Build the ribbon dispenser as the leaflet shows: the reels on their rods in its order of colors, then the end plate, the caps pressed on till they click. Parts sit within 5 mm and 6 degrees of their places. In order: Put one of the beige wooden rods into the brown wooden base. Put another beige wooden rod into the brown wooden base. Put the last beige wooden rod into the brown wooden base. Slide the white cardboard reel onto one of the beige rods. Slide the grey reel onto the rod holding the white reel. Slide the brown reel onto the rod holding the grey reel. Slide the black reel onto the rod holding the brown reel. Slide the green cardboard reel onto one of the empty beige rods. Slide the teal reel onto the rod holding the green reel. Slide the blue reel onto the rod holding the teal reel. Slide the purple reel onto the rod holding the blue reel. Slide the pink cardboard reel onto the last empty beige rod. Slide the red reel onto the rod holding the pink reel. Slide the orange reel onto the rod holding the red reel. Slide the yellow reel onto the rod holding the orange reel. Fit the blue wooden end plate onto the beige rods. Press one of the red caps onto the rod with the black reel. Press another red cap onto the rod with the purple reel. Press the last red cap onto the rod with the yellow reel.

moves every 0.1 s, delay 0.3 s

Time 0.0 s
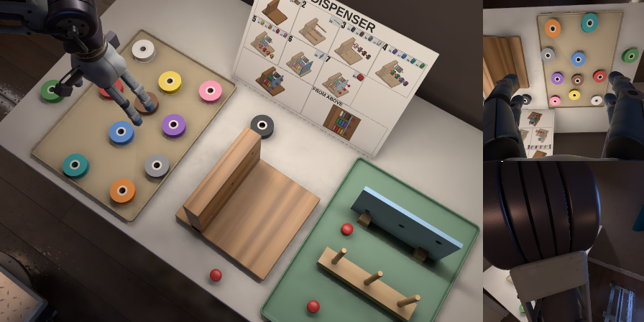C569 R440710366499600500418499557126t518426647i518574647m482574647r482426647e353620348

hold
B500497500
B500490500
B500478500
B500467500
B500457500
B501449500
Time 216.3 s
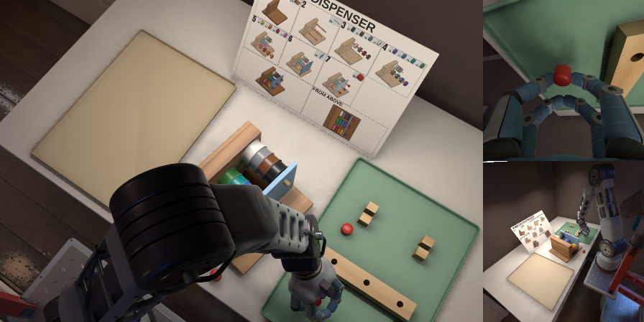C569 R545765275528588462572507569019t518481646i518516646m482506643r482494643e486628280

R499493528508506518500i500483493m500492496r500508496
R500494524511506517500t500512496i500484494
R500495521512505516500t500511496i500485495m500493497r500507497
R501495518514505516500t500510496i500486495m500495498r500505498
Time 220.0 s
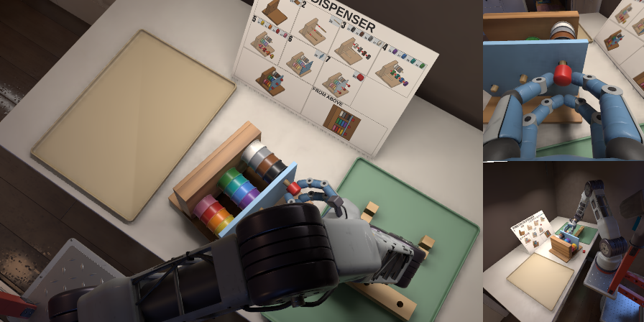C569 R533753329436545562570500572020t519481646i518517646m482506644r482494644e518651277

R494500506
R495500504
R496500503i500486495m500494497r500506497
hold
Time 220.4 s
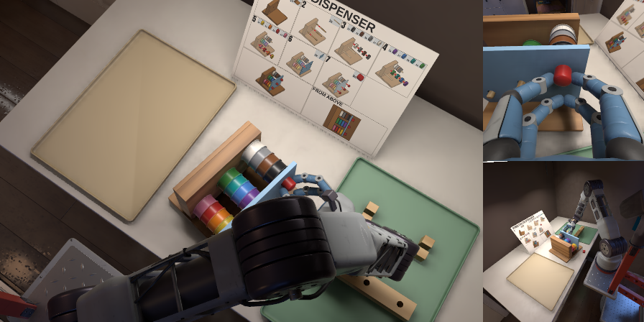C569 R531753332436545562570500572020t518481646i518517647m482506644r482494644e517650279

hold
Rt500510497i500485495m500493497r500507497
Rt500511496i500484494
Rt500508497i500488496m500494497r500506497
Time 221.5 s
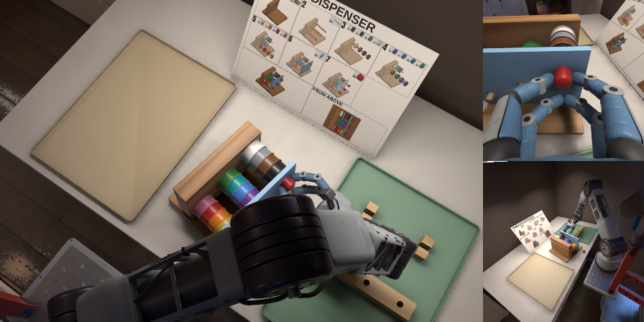C569 R530753332436545562570500572022t518480646i518518646m482507644r482493644e516650279

R501500500t500490500i500511500m500518502r500482502
R502499498t500490500i500510500m500518502r500482502
R505499495t500495500i500506500m500513501r500487501
R509499490499501500500m500507501r500493501
R511500486497502501500t500501501m500504501
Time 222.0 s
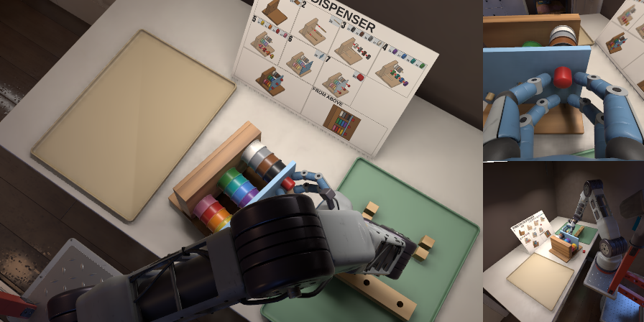C569 R530753332436545562570500572039t518471646i518526647m482520645r482480645e516650279

R510499483494505503500t500502500
R507500482491508504500m500501500r500499500
R501501482488510505500t500501500r500499500
R496502483486511506500
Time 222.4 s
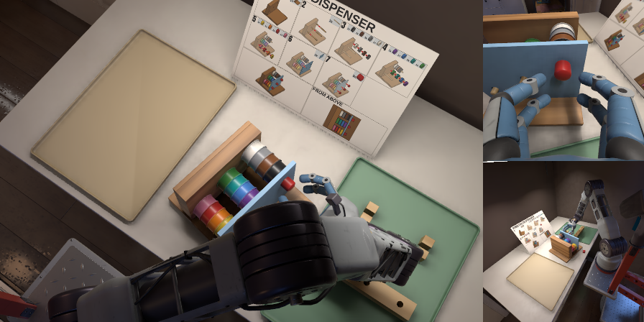C569 R534753328437546562571503570046t518468647i518530647m482530647r482471647e517650276

R493502484485511506500
R491502485486512507500
R490502485486512507500
R490502486485512506500
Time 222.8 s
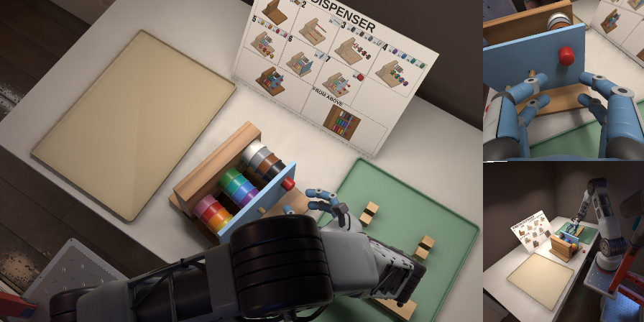C569 R534754321441551563579518559044t518470646i518530647m482530647r482470647e515647272

R489502487485511506500
R488502487485511507500
R488502487486512507500
R488502487486512506500
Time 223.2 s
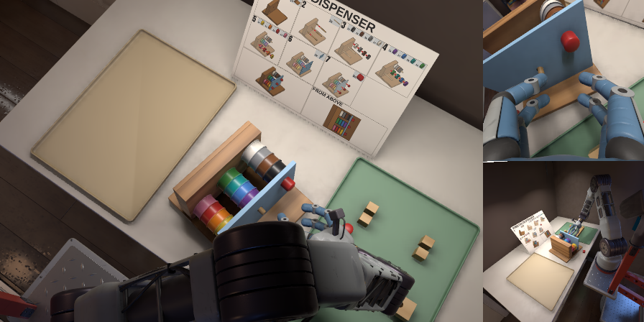C569 R531755315447559561585536539044t518470647i518530647m482530647r482470647e510642269

R488502487485512506500
R488502488485511506500
R487502489486511507500
R487502489486511507500
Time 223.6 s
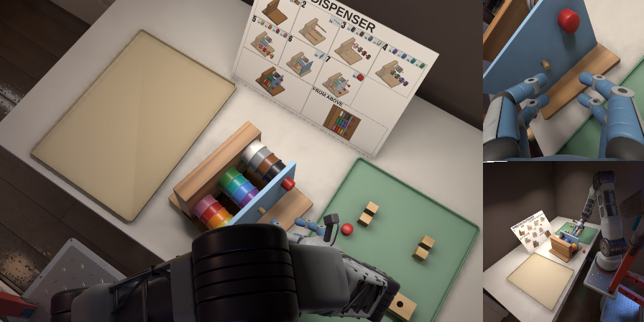C569 R526756310451566557585550516044t518470647i518530647m482530647r482470647e504637267

R487502489485512506500
R487501489485512506500
R486502490486512506500
R486502490486511507500
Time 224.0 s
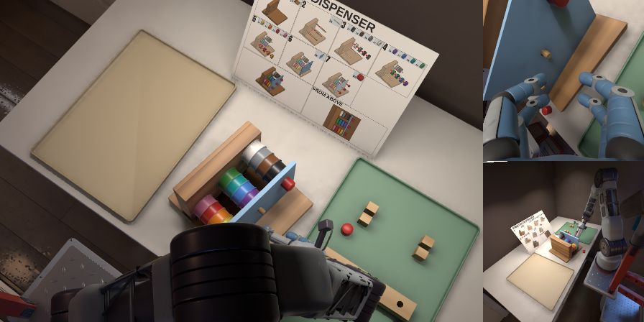C569 R520757304453573550579559487044t518470647i518530647m482530647r482470647e497632267

R486502490485511507500
R487502490485512507500
R486502491486512506500
R486503491486511506500
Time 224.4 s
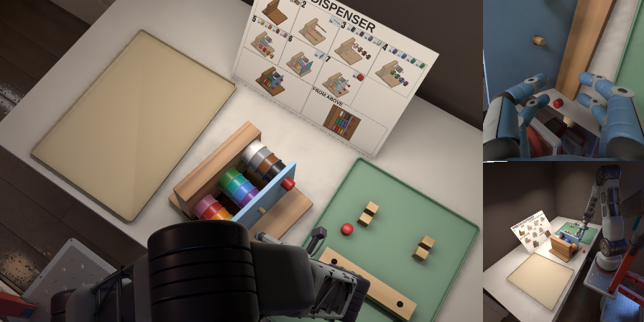C569 R515758300454578543571561465044t518470647i518530647m482530647r482470647e494630267

R485503491486511506500
R485502492485512507500
R485502492485512507500
R486503493486512507500
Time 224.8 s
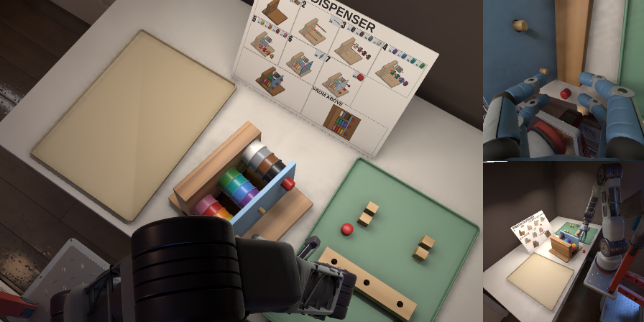C569 R509759296453582534557557442044t518470647i518530647m482530647r482470647e490628267

R485503493486511506500
R484503494486511506500
R484502495485512507500
R484503495485512507500
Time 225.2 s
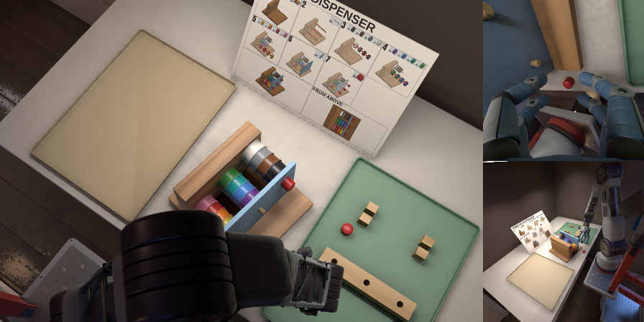C569 R502761292450583524538546420044t518470647i518530647m482530647r482470647e488627269

R483503496486511507500
R483503498486511507500
R483503501486512507500
R484503503486512506500
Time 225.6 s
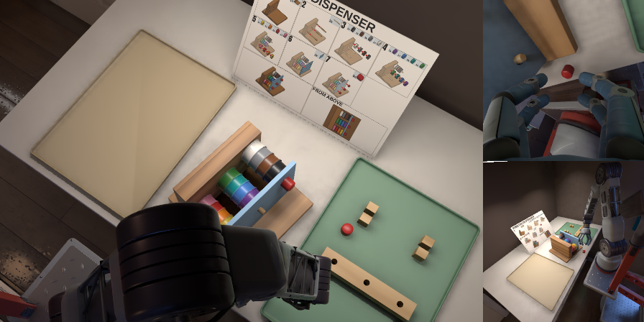C569 R495762289445582515520530407044t518470647i518530647m482530647r482470647e488627270

R486502505487511506500
R489502506488509505500
R492502506491507504500
R495501504495504502500
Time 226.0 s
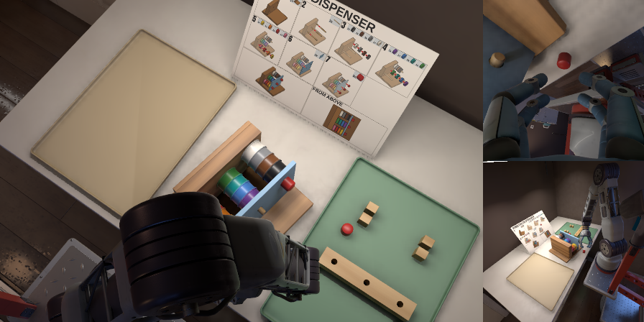C569 R489763289440580509504514401044t518470647i518530647m482530647r482470647e488628273

R498500502498502501500
hold
hold
R500506500t500502500i500498500m500498500r500502500
